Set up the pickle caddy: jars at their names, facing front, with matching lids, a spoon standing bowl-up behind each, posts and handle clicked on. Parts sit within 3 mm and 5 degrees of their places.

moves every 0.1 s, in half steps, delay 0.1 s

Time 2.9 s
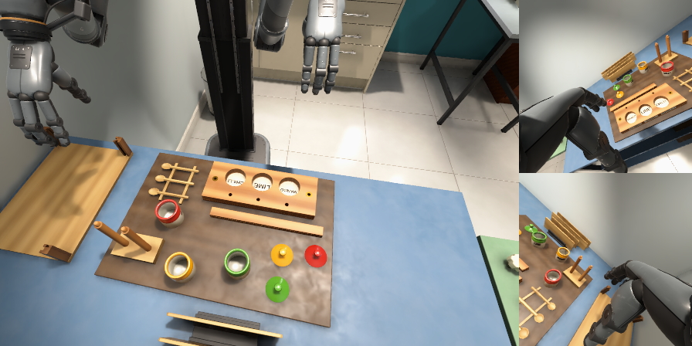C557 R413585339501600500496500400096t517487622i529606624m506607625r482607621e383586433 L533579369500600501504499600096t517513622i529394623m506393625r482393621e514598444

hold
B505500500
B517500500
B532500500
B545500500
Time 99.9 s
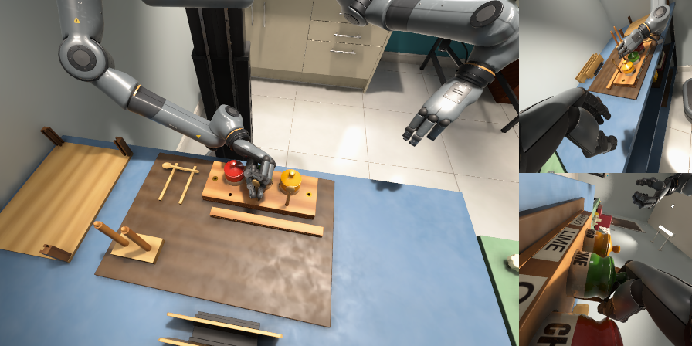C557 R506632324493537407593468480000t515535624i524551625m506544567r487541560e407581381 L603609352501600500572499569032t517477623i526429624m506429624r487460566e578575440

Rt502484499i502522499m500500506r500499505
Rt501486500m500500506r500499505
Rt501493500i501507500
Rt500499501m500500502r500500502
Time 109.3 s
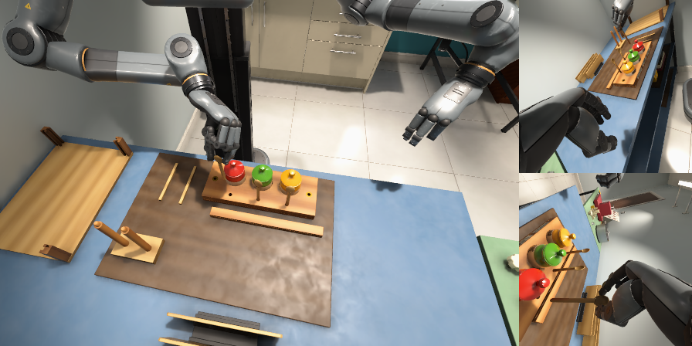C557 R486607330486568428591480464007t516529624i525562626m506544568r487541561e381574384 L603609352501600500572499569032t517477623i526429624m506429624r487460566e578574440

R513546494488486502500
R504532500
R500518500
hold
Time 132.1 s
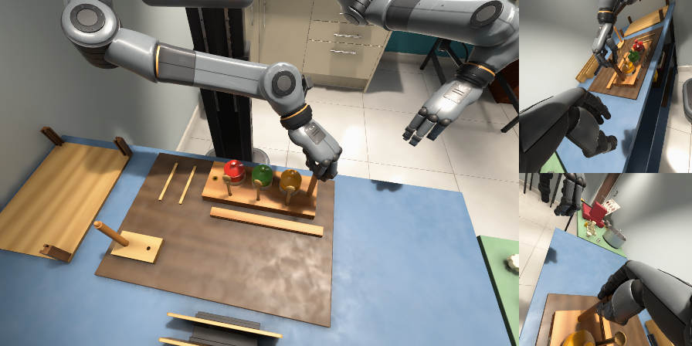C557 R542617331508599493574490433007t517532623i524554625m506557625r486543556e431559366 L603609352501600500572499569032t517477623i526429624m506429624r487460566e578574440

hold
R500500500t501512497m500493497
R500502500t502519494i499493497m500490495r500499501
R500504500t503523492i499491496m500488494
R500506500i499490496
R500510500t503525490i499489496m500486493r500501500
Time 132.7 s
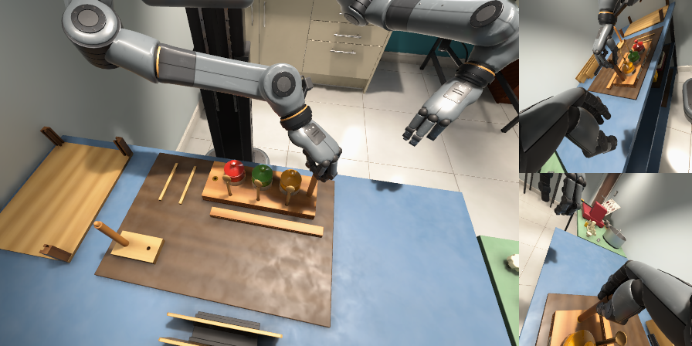C557 R542617331508599493574489433005t517534623i524554624m506557625r487542557e431559366 L603609352501600500572499569032t517477623i526429624m506429624r487460566e578574440

R498514499t503528488i499488495m500485492
R498516499t504530486i499486494m500483491e503496499
R498520499e504490495
R501520498t504529487e506492496
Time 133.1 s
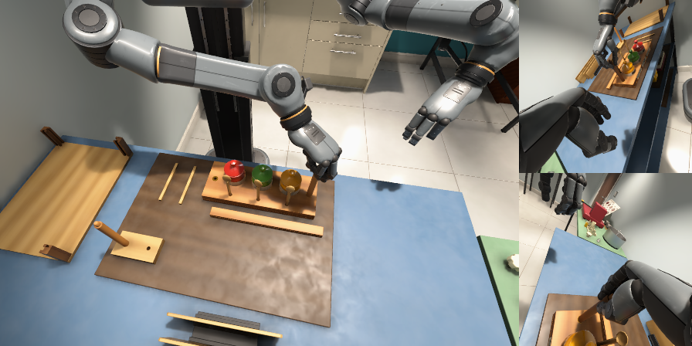C557 R542618331508599493574489433004t517535623i524553624m506558625r486543557e431559366 L603609352501600500572499569032t517477623i526429624m506429624r487460566e578574440

R501522498e505496498
Re504500500
R499522497i499486493m500484492
hold
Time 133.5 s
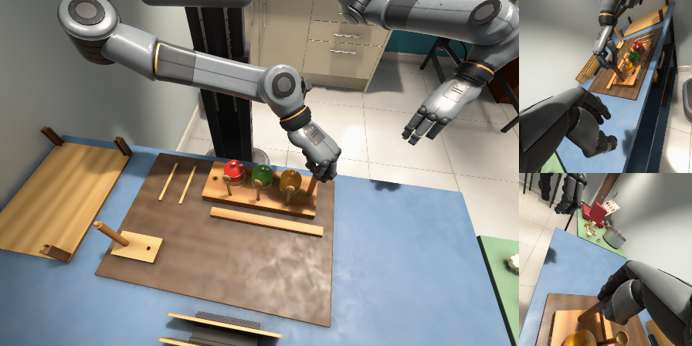C557 R542618331508599492574489433004t517535623i524553624m506558624r486543557e432556365 L602609352501600500572499569032t517477623i526429624m506429624r487460566e578575440

hold
R499510497t503523491i499490495m500488494
R501500498t501508498i500497499m500495499
R501500498t500499500i500501500m500499500
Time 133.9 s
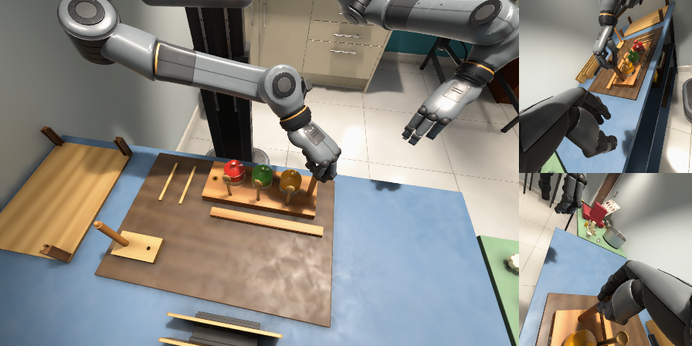C557 R542618331508599493574489433004t517535623i524552624m506558624r486543557e431556364 L603609352501600500572499569032t517477623i526429624m506429624r487460566e578575440

R500500500t500499500i500502500m500501500
Rt500499499i500502500m500501499
R500494500t500499499i500503500m500502499
R500470500t500495499i501508500m500505499r500499501
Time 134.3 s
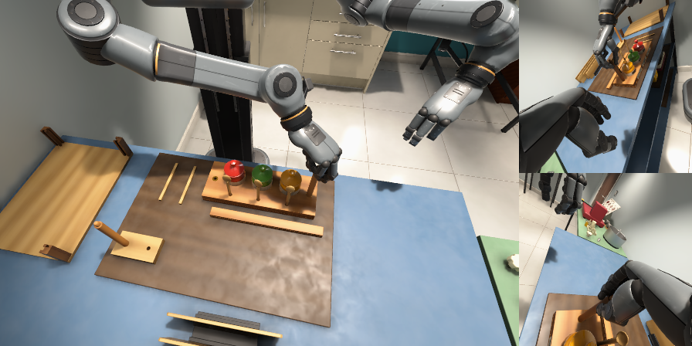C557 R542618331508599493574490433009t516532623i524554624m506560625r486543557e431556364 L603609352501600500572499569032t517477623i526429624m506429624r487460566e578575440

R494442498500502500500t500488500i501516500m500512499r500499505
R471434491500510500500t500486501i502518501m500513500
R442438483500518500500t500491501r500499505e449474477
R415460474500526500500r500499505e432484481
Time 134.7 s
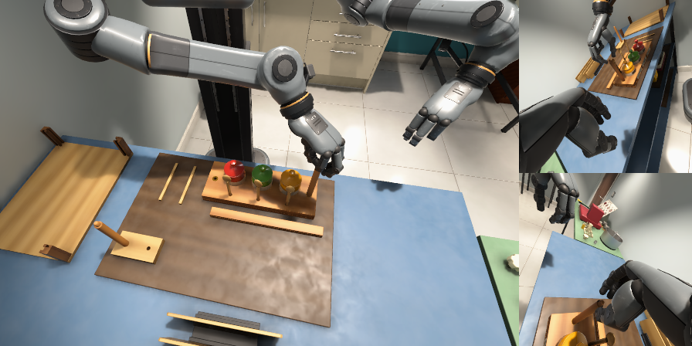C557 R538607330507599493570490430035t516520623i526571624m506572624r487542561e424551360 L603609352500600500572499569032t517477623i526429624m506429624r487460566e578575440

R400482470502530501500
R394498470501532503500r500499503
R394502470499532502500r500499502
R395502470499532502500e426502507
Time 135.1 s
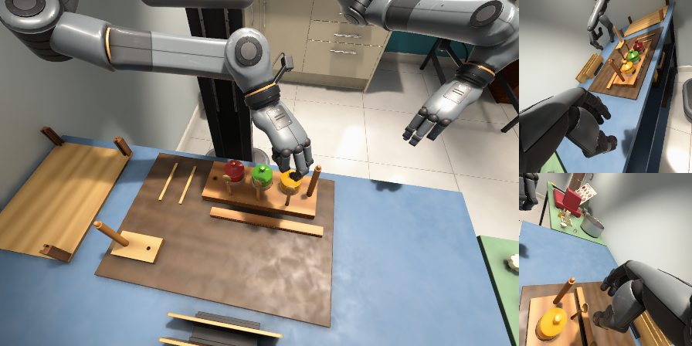C557 R519603325505599491556490418039t516518623i526574625m506574624r487541566e412551360 L603609352500600500572499569032t517477623i526429624m506429624r487460566e578575440

R395502470502532501500e429500510
R394502470502532501500e430498513
R394502470499532502500
R394502468499532502500
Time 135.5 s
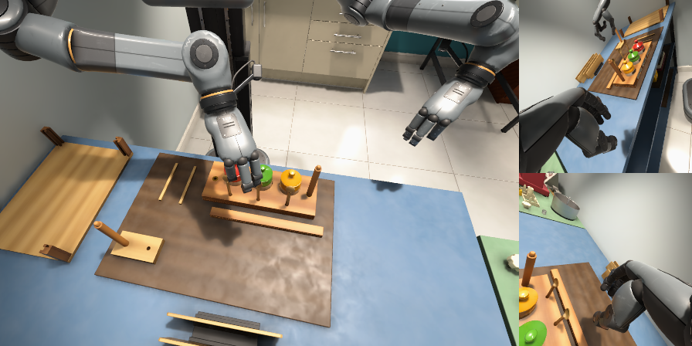C557 R494603318503600491532490406039t516518623i526574625m506574624r487540567e392552363 L603609352500600500572499569032t517477623i526429624m506429624r487460566e578575440

R396502469501532503500
R396500469501532503500e442492522
R395500470499530502500e443488522
R395500470500530500500e447488524
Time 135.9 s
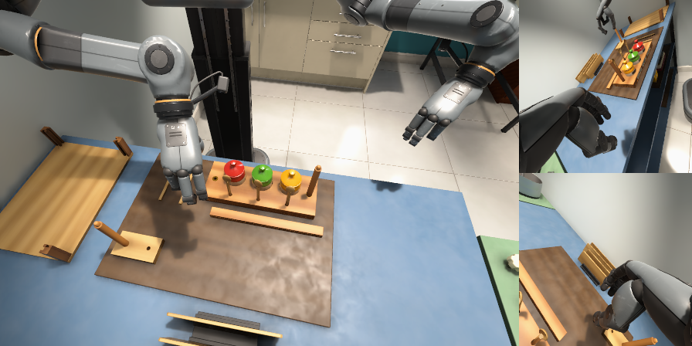C557 R474603312500600491511491401039t516518623i526574625m506574624r487540567e383552367 L603609352500600500572499569032t517477623i526429624m506429624r487460566e578574440

R395500470500532500500
R396500469499532502500
R396500469499532502500
R398502469500532500500e462486524
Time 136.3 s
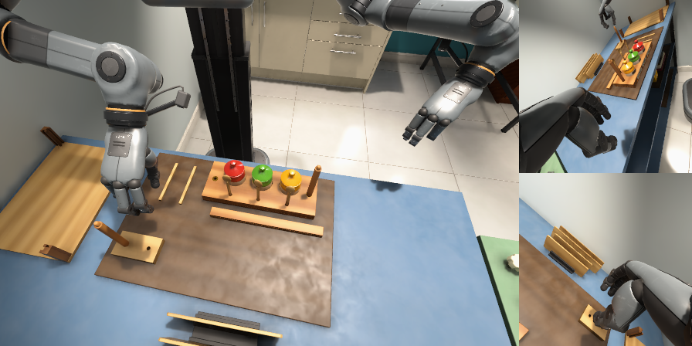C557 R448603305497600490485490402039t516518623i526574625m506574624r487540567e370550375 L603609352501600500572499569032t517477623i526429624m506429624r487460566e578574440

R402506471500530500500e468486521
R417514475499524502500e478494517
R434522482501520503500
R459526490499512502500
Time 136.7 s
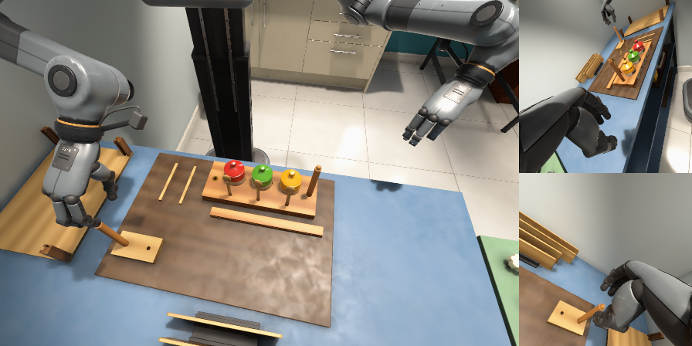C557 R429605299495600491466490407039t516518623i526574625m506574624r487540567e364548379 L603609352501600500572499569032t517477623i526429624m506429624r487460566e578575440

R483522495500506500500
R496514498
R500506500
hold
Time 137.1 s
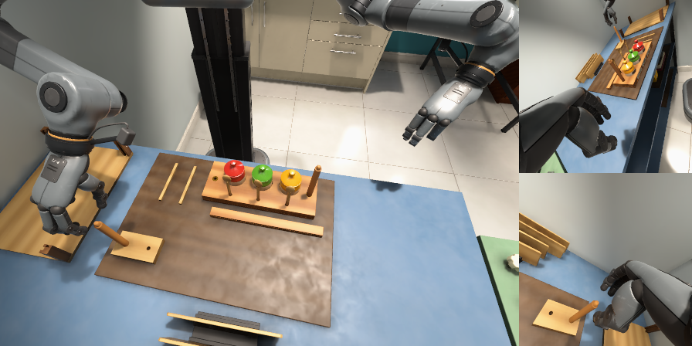C557 R425609298495600492461491408039t516518623i526574625m506574624r487540567e364549380 L603609352501600500572499569032t517477623i526429624m506429624r487460566e578574440

hold
hold
R501512498t501505500i500495500m500496500
R502526494498498499500
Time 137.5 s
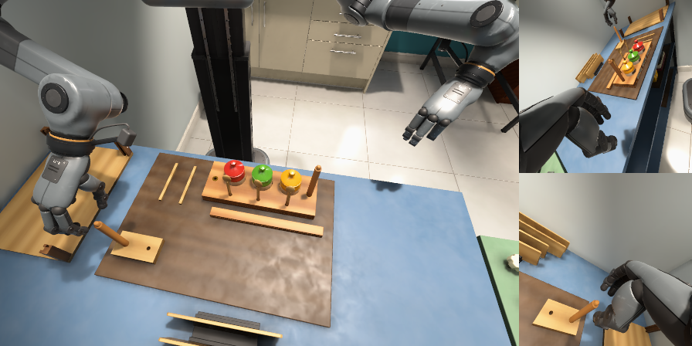C557 R425610298495600492462490408038t516519623i526574625m506574624r487540567e364550380 L603609352501600500572499569032t517477623i526429624m506429624r487460566e578574440

R502532494i500495500m500496500
R502530496t500504500i500495500m500496500
R501532498499500497500t500503500i500495500m500496500
R500532500t500503500i500495500m500496500
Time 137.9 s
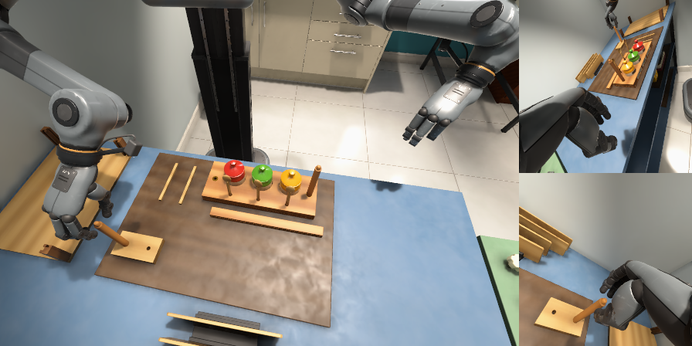C557 R425617297496600491462490408027t517524623i525567625m506568624r487540567e366553380 L603609352501600500572499569032t517477623i526429624m506429624r487460566e578574440

R499526502t500504500i500495500m500496500e504506500
R500520500t500504500i500495500m500496500
Rt500504500i500495500m500496500
R500504500t500504500i500495500m500496500
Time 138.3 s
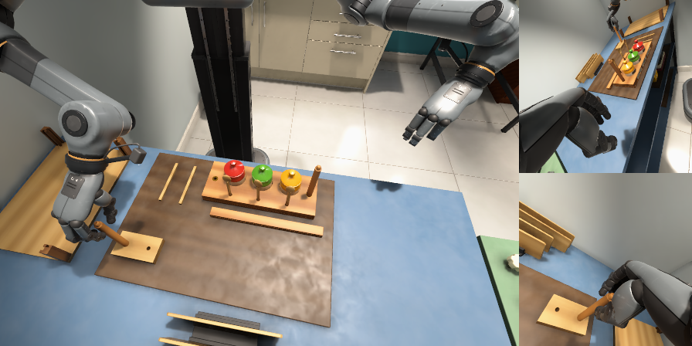C557 R425622297496600491462490408018t517528623i525562625m506564624r487540567e367554380 L603609352501600500572499569032t517477623i526429624m506429624r487460566e578574440

Rt500504500i499495500m500496500
Rt500504500i499494500m500496500
Rt500504500i499494500m500496500
Rt500499500i499495499m500495500
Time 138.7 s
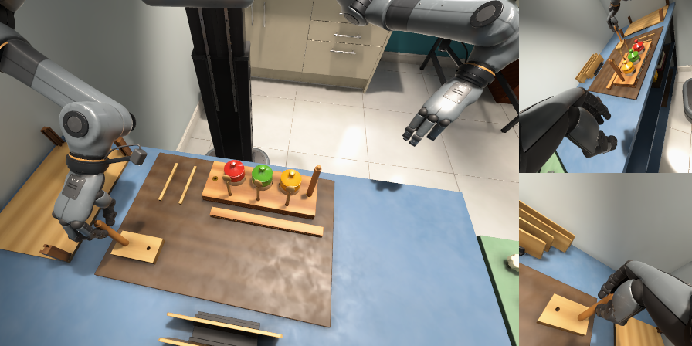C557 R425622297496599491462490408009t517532624i524555625m506560625r487540567e367555380 L603609352501600500572499569032t517477623i526429624m506429624r487460566e578574440

Rt500504499i500498499m500499499
Rt501510497i500497498m500498498r500500497
Rt501516495i500496498m500497497
Rt501513496m500495498r500500497
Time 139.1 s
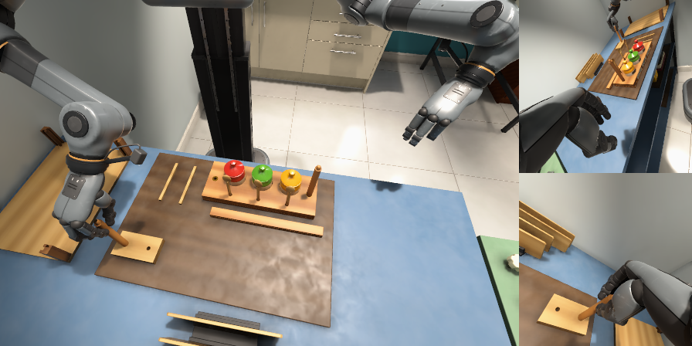C557 R425622297496599491462490408007t517534623i524554624m506559624r487540565e367555380 L603609352501600500572499569032t517477623i526429624m506429624r487460566e578574440

R500494500i499494498m500493498r500500497
R499472502r500500497
R504450506500498500500m500493497r500500497
R529444525500492500500r500500497
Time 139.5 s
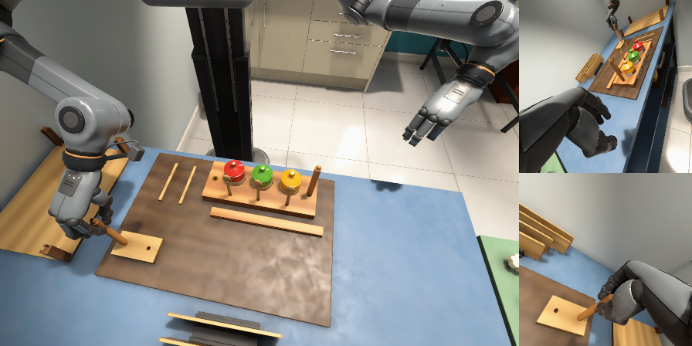C557 R426616297496599491463490408006t517534623i524554624m506559625r487540561e365553380 L603609352501600500572499569032t517477623i526429624m506429624r487460566e578574440

R552450547499486502500e495484496
R566468561499480502500r500501497e500492496
R571484565500478500500e506502496
R574492569503478499500
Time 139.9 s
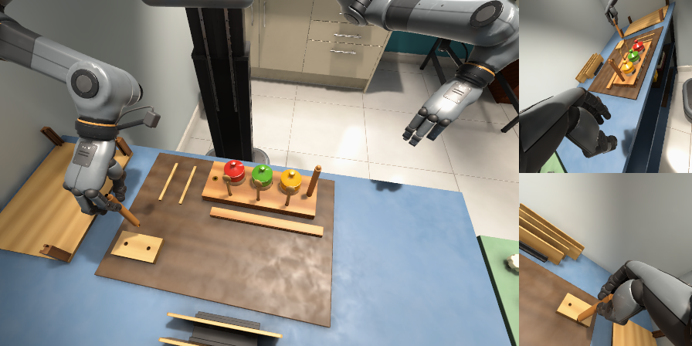C557 R439609309497599489475489404006t517534623i524554624m506559624r487541558e365551380 L603609352501600500572499569032t517477623i526429624m506429624r487460566e578575440

R574494569502478501500t502512497r500501499
R574496567500478500500
R574494569500478500500e522514487
R574494569500478500500e528512483
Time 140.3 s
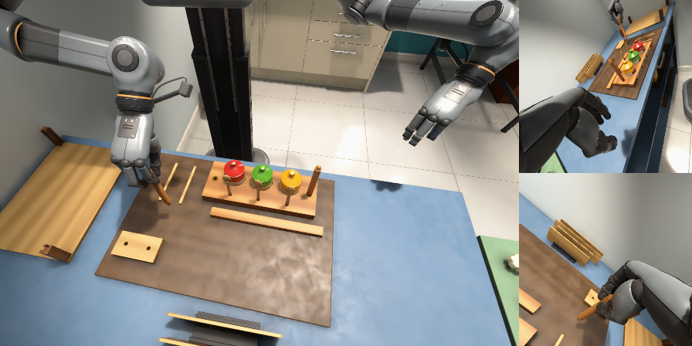C557 R455607324499599489491489401006t517534623i524554624m506559624r487542557e369555378 L603609352501600500572499569032t517477623i526429624m506429624r487460566e578574440

R572494566502478501500e533516483
R571498565502480501500e535518484
R568504562501480498500e538518485
R554514552500484500500
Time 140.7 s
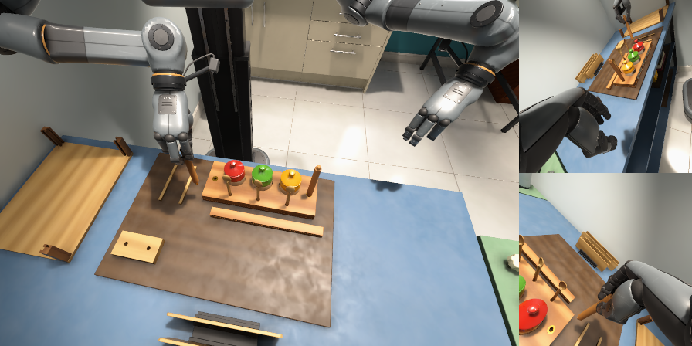C557 R470607338500599489507489401006t517534623i524554624m506559624r487542557e377558374 L603609352501600500572499569032t517477623i526429624m506429624r487460566e578574440

R541520538500488500500
R523520522501492498500
R509520510
R501514503
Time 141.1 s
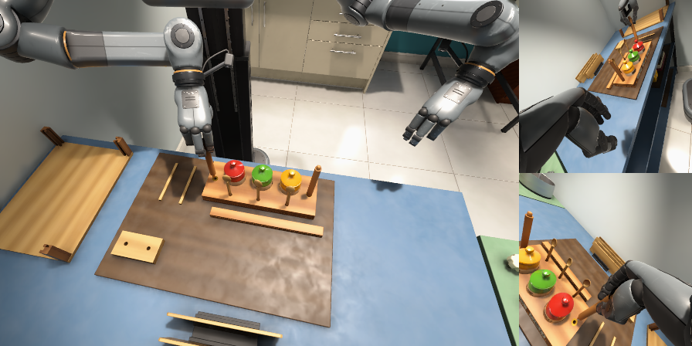C557 R476611343501599489513489401006t517534623i524554624m506559624r487542557e381562374 L603609352501600500572499569032t517477623i526429624m506429624r487460566e578574440

hold
R500500500
hold
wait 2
R500502500504500502500
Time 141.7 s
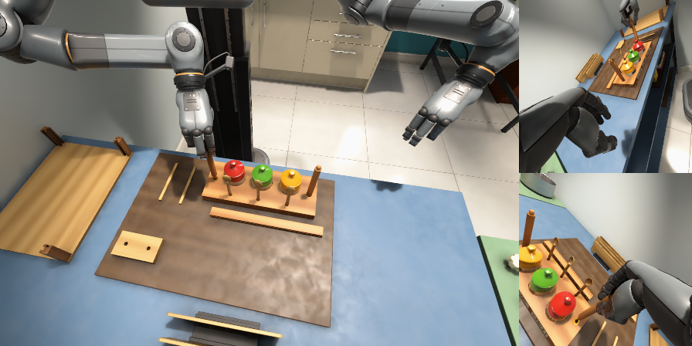C557 R476612343502599489513489401006t517534623i524554624m506559624r487542557e381562374 L603609352501600500572499569032t517477623i526429624m506429624r487460566e578575440

R501504498507500503500
hold
R501500498501500503500
hold
